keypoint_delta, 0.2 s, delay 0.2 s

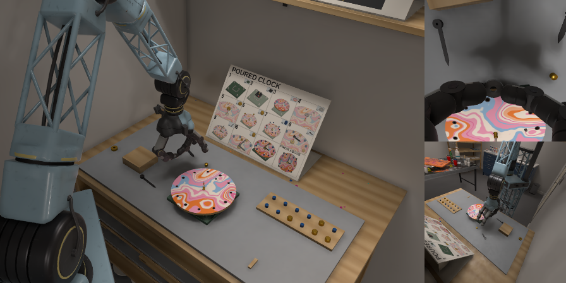R -104 813 1018, 0 100 1, 78 0 63, 15, tips 0 -22 158, 30 100 174, 0 16 160, -30 101 173. Camera 1778, 1 59 80, 100 -2 0

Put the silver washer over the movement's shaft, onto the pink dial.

R568501426517499504484499494t500504498i500500500m500495498r500500500
